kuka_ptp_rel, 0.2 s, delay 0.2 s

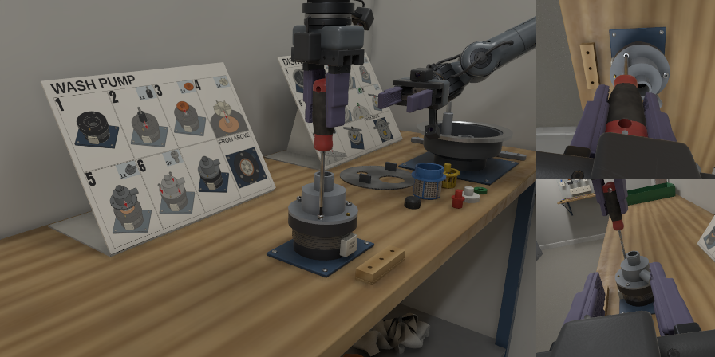R joints 54 71 -88 103 -6 56 51, 416 -186 217, 0 100 -6, 100 0 0, 46. L joints 126 14 -129 118 -49 19 -95, 399 77 232, -1 0 -100, 97 -23 -1, 33. Torso joints 587. Base. Camera -4 689 374, 61 -73 -31, -77 -64 0

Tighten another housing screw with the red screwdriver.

L: PTP_REL {A1 0.43, A2 -0.38, A3 -0.62, A4 0.06, A5 0.67, A6 0.28, A7 -25.41}
L: GRIP(0.0)
